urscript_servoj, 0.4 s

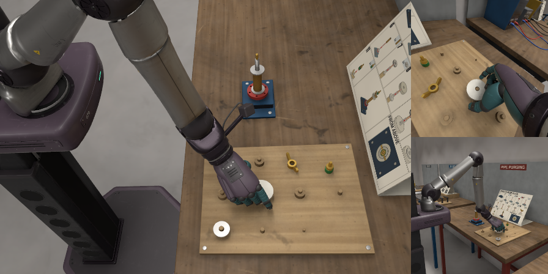R joints 20 55 10 117 37 -39 15, 524 -127 887, 32 15 -93, 44 -90 0, 48, tips 15 3 125, 15 89 126, 6 43 74, -10 40 66, -21 39 60. Torso joints 803. Base. Camera 519 -558 1689, -13 59 -80, 99 5 -13
servoj([0.3423, 0.9635, 0.1697, 2.0351, 0.6534, -0.6749, 0.2636])
rq_move(128)
set_thumb([0.015, 0.003, 0.125])
set_index([0.015, 0.089, 0.126])
set_middle([0.006, 0.043, 0.074])
set_ring([-0.010, 0.040, 0.066])
set_little([-0.021, 0.039, 0.060])
set_torso([0.803])
set_base([0.000, 0.000, 0.0000])

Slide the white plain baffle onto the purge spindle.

servoj([0.3431, 0.9689, 0.1701, 2.0325, 0.6507, -0.6780, 0.2659])
rq_move(141)
set_thumb([0.015, 0.006, 0.125])
set_index([0.015, 0.085, 0.126])
set_middle([0.006, 0.043, 0.073])
set_little([-0.021, 0.039, 0.059])
set_base([0.000, 0.000, -0.0005])
